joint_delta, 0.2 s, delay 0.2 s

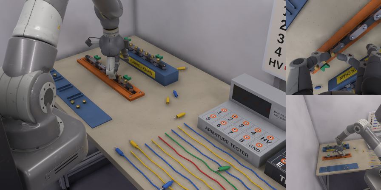R joints -23 44 2 94 -12 45 -18, 617 249 847, 6 4 -100, 86 50 7, 19, tips 0 -22 158, 30 107 170, 0 20 160, -30 107 170. Torso joints 748. Camera -289 -621 1557, 65 52 -55, 61 -79 -3

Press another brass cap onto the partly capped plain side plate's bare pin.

R500492500503498506498505t500498500i500517488m500503500r500517487
